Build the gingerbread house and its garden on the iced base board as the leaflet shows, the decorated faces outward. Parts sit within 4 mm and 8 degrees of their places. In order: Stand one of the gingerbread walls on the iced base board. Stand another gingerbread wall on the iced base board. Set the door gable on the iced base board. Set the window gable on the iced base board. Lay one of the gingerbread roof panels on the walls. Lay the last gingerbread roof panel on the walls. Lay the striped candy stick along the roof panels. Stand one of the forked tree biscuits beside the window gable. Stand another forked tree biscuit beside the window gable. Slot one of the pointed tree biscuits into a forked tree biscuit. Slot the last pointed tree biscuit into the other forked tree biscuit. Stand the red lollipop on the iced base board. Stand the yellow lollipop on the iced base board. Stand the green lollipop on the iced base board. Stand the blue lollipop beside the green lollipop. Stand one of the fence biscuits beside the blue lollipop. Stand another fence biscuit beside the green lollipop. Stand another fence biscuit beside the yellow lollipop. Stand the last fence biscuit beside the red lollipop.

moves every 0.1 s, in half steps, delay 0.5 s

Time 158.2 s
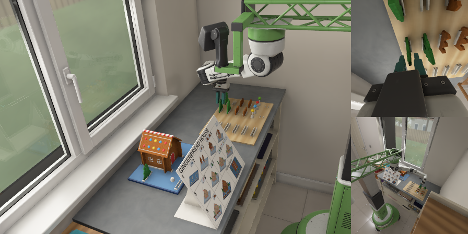C533 R543754685491598483589500455025e523673620

hold
hold
hold
hold
hold
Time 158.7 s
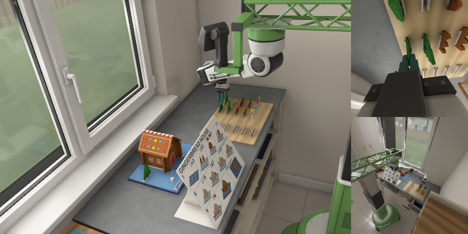C533 R543754685491598482589500455007e523673620

R501478498
R499458497
R491450491e473472492
R480458477
R460472454
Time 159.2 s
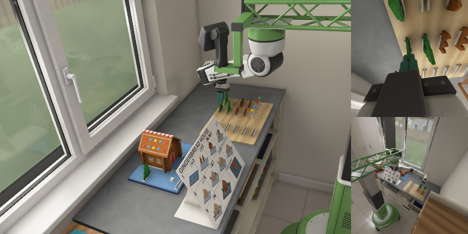C533 R543754685491598482589500455005e523673620

R443490435
R431498422
R428500419e440498418
R428500419e444492418
R426498418
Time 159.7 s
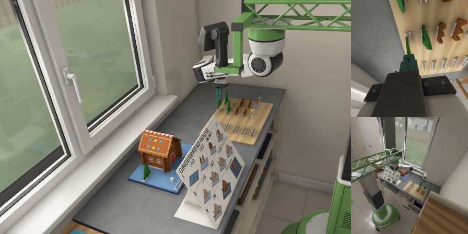C533 R539744681491598483589500455005e517669618

R424498417
R426500418
R426500418e468488414
R426500418e471482413
R426498418
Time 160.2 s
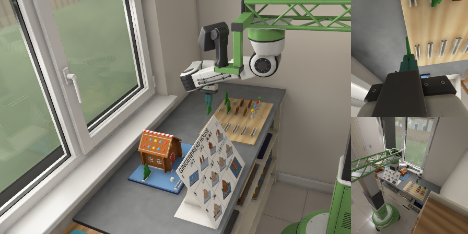C533 R521744661491598483589500455005e501669597

R426498418
R426498418
R426500418
R425500420e495482422
R426500418e497478428
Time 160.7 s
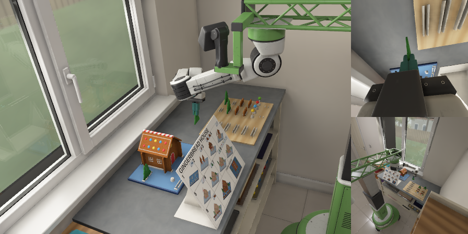C533 R501744639491598483589500455005e491667573

R428498419
R432500425
R448508442
R465518461
R483524481
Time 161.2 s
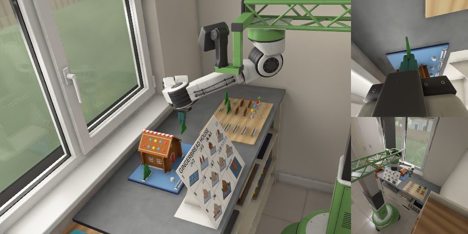C533 R480744617491598483589500455005e488664550

R495524493
R500516500
hold
hold
hold
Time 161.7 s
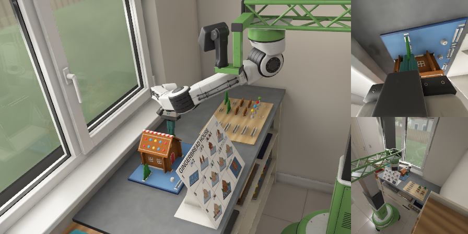C533 R466747601491598482589500455005e490663536

R502500501
R500504500
R500506500
R500508500
R502508501
R500510500
R500510500
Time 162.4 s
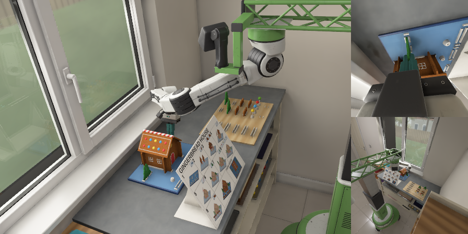C533 R466750601491598482589500455005e490664536

R500508500
R500506500
hold
hold
R501500498500500500513
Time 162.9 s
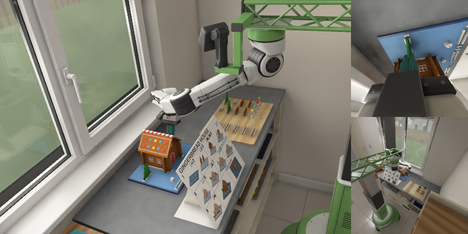C533 R466752601491598482589500455005e490665537

hold
hold
hold
hold
hold
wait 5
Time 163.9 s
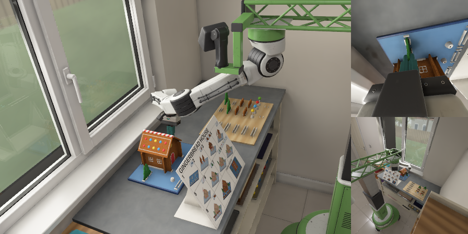C533 R466753601491598482589500455005e490666537

hold
R502472501e494480499
R501444503500500500508e490462493
R505428507
R517432515
R539450534503500499500
R556472554504500497500
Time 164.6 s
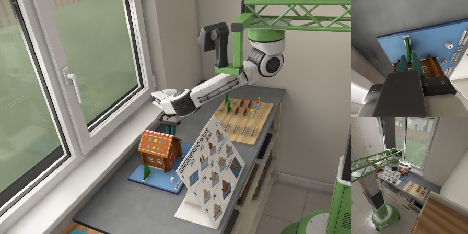C533 R466753601491598482589500455018e490666537

R573490566504500497500e494508546
R578496573504500497500e494510559
R582498575504500497500e497514563
R582500575505500498500e500518564
R582502575505500498500e504520566
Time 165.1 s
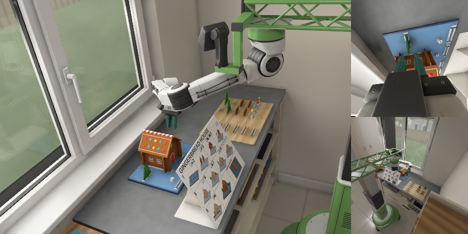C533 R472737607491598484589501455026e488658538

R582500575505500498500e508520572
R583498577504500495500e510518576
R583500577504500495500e514518578
R582500575505500498500e517516579
R582500575505500498500e521516577
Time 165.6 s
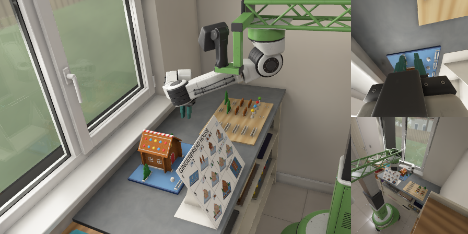C533 R493737626493599487589500455026e487662555

R582500575505500498500e525514578
R582500575505500498500e530512581
R582498575505500498500e534510581
R582500575506500496500e540510579
R581500576e544508579
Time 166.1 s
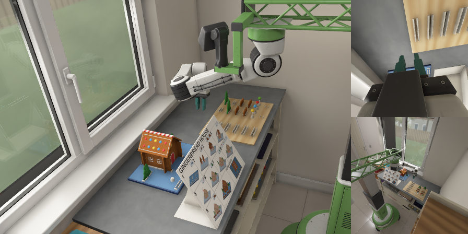C533 R513737644495599491589500455026e490666572

R582500575505500498500e549504579
R580498574505500498500e550502575
R575500569505500498500e552502567
R558508554505500498500e545506550
R539518534e532508531
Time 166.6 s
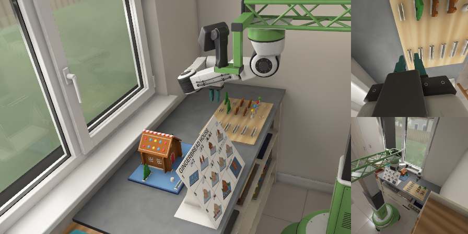C533 R535737664498600495589500455026e499669594

R518524518
R506524505
R500516500
hold
hold
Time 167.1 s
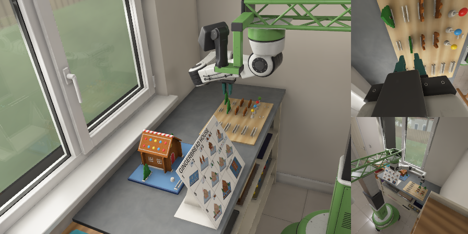C533 R555737683499600499589500455026e513670613

hold
R500516500
R500532500
R501542498
R498542499
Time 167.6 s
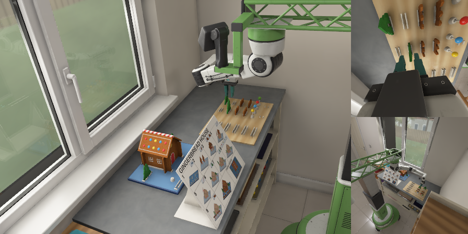C533 R557742685500600500589500455026e516672615

R501536498
R500524500
R500512500
hold
hold
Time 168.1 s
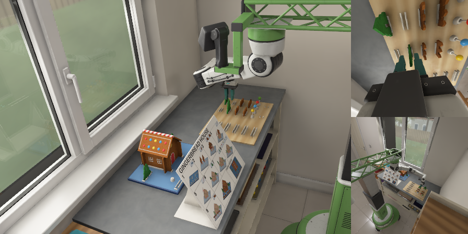C533 R557749685500600500589500455026e517675614

R500498500500500500474
hold
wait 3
R501500498
hold
hold
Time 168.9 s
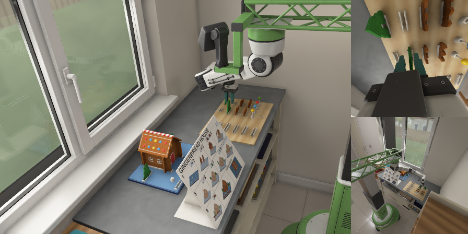C533 R557754685500600500589500455026e519678614

R500500500
hold
hold
R500480500
R498454499e484476501
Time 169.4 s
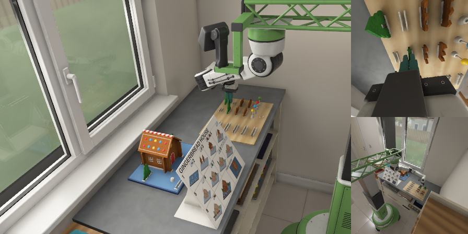C533 R557754685500600500589500455005e519678614

R491426491500506500500e469462494
R480410482500512500500e460456485
R469404467500516500500e451454472
R457410455498522499500e446454461
R444424445498530499500
R437438437498534499500
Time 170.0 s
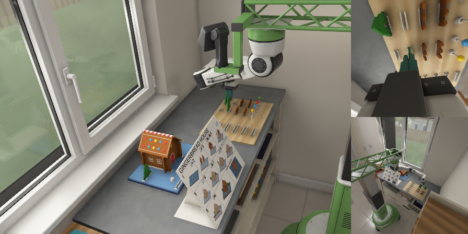C533 R556745684500600500588500453005e515673613

R431458431500536500500
R427476430500538500500e450478419
R426490427498538499500e456480415
R428496428497538501500
R430498429499538502500
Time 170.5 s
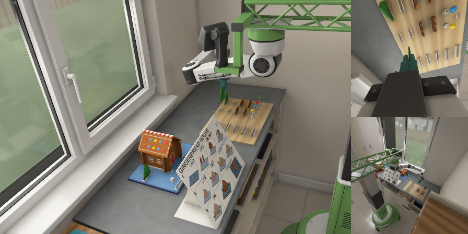C533 R546725673500600500578500437004e504664605

R428500428500538500500
R428500428500538500500
R428500428498538499500e482480412
R428500428497538501500e487474416
R427498430500538500500
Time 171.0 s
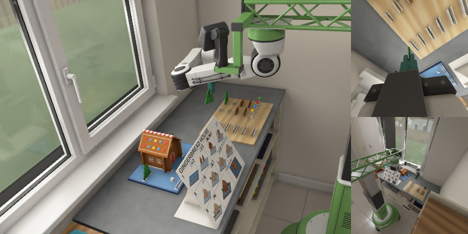C533 R524720653499600500548500412004e490658578

R428498428500538500500
R428500428500538500500
R428500428499538502500
R428500428499538502500e509480426
R427500430500538500500e511478430
